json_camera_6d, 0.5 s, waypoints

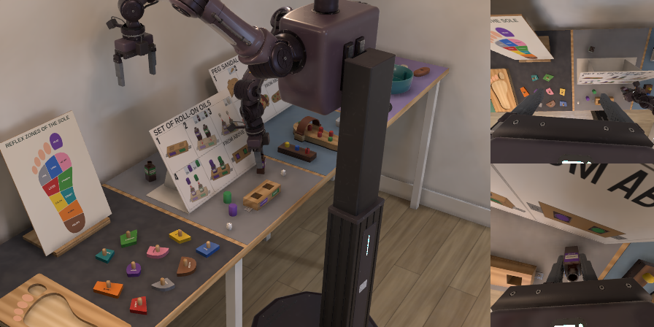R 55 -4 2299, 16 87 48, 18 -50 85, 29. L -324 -263 1900, 0 86 50, 66 -38 65, 110. Base. Camera 1196, 0 -86 -50
{"right": {"position": [0.055, -0.004, 2.299], "rotation": [-0.971, 0.044, 0.237, 0.184, -0.498, 0.847], "gripper": 0.029}, "left": {"position": [-0.324, -0.263, 1.900], "rotation": [-0.751, -0.333, 0.570, 0.660, -0.378, 0.649], "gripper": 0.110}, "base": [0.000, 0.000, 0.000]}

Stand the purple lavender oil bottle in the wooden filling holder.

{"right": {"position": [0.055, -0.030, 2.284], "rotation": [-0.949, 0.000, 0.316, 0.276, -0.486, 0.829], "gripper": 0.000}, "left": {"position": [-0.318, -0.249, 1.892], "rotation": [-0.676, -0.429, 0.598, 0.735, -0.343, 0.585], "gripper": 0.070}, "base": [0.000, 0.000, -0.001]}
